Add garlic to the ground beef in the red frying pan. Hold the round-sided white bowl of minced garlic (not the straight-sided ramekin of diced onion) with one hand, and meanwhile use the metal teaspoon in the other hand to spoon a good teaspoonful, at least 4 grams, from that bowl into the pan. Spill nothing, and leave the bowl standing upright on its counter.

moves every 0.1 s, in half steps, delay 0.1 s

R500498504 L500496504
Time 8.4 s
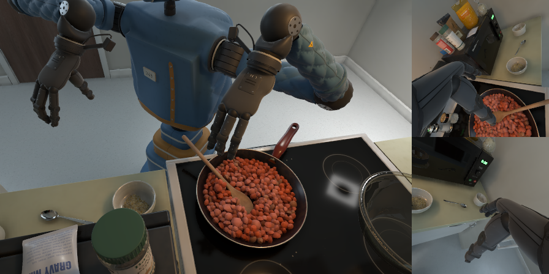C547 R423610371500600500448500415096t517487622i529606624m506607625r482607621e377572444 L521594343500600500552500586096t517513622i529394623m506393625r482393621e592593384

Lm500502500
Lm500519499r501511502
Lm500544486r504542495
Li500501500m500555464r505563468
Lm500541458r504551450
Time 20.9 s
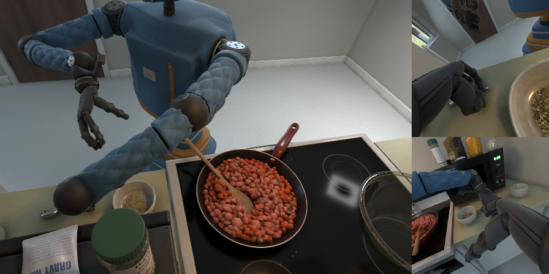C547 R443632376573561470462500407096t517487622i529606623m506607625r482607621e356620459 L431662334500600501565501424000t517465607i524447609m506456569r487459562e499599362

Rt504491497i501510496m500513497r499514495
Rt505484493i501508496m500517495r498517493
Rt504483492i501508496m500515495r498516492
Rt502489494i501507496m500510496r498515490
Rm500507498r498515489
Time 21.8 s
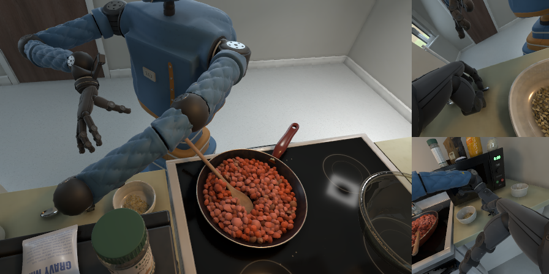C547 R443632376573561470462500407096t522470614i530616619m506631618r479641600e356620459 L431662334500600501565501424000t517465607i524447609m506456569r487459562e499599362

Ri501507496
Ri501507495
hold
L502496504
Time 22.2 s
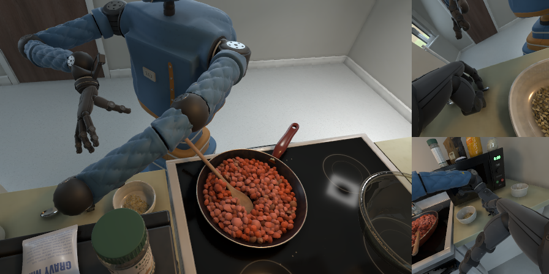C547 R443632376573561470462500407096t522470614i531623615m506632618r478644597e356620459 L431662334500600501565501424000t517465607i524447609m506456569r487459562e499599362

Ri500504497 L502488504
L504476504
L504458504e504492500
L503444508
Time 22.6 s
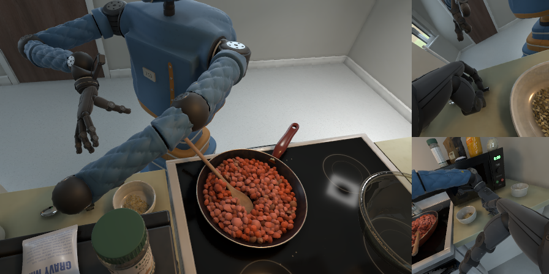C547 R443632376573561470462500407096t522470614i531623615m506632618r478644597e356620459 L431660334500600500565500424000t517465607i524448609m506456569r487459562e500598362

L507436511
L509432513
L507456511
L503484506
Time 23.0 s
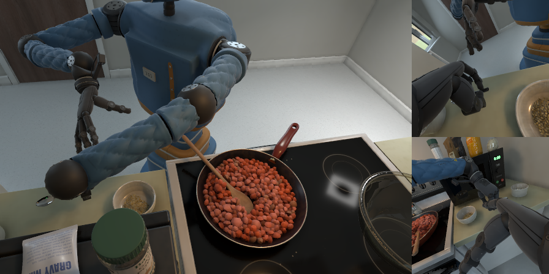C547 R443632376573561470462500407096t522470614i531624614m506632618r478644597e356620459 L432647335500600500565500424000t517465607i524448609m506456569r487459562e503591361

hold
hold
L514460518506498501500
L524422533512496499500
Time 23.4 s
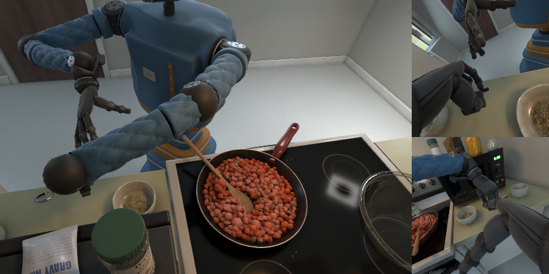C547 R443632376573561470462500407096t522470614i531624614m506632618r478644597e356620459 L432646335500600500565500424000t517465607i524448609m506456569r487459562e504590361

L530406538514494500500
L530408540514496500500
L528408538514496500500
L528412538514496500500
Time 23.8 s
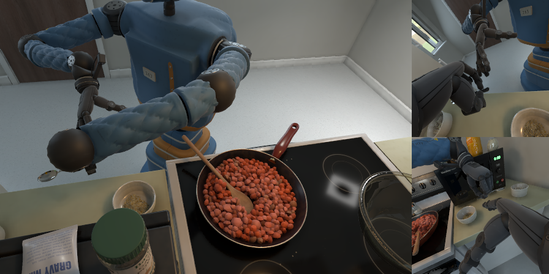C547 R443632376573561470462500407096t522470614i531624614m506632618r478644597e356620459 L438627343500600510567507427000t517465607i524448609m506456569r487459562e513580361

R502498500 L532414536516494500500e529466507
R502498496 L536418534518494500500e531470508
R505498489 L547432530522494501500
R508500481 L559450525526492503500
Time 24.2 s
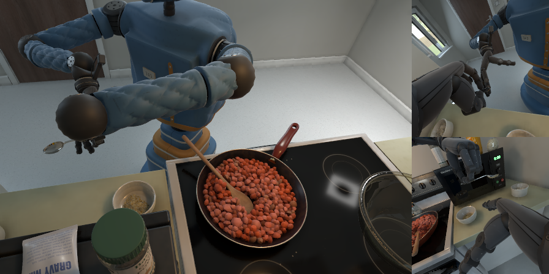C547 R443632375573561470462500407096t522470614i531624614m506632618r478644597e356620458 L444609351499598522570516431000t517465607i524448609m506456569r487459562e522572363

R511502471 L572464521530490504500
R512500465 L580472518534490504500
R512500465 L581476516534490504500
R510500465 L580476518534490504500
